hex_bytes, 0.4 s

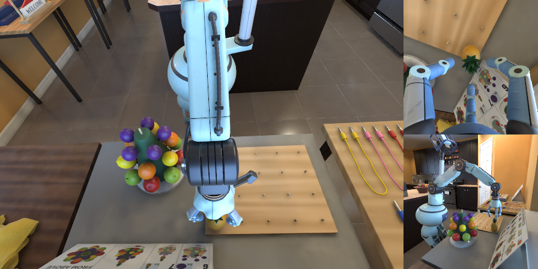R -1 520 148, 1 100 0, -12 0 -99, 69, tips 0 -43 147, 37 21 147, -36 21 147. Base. Camera 1426, -6 80 60, 100 7 0

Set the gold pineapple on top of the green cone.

7FC7FEB018008008007C6800800800800800800800800800800800800
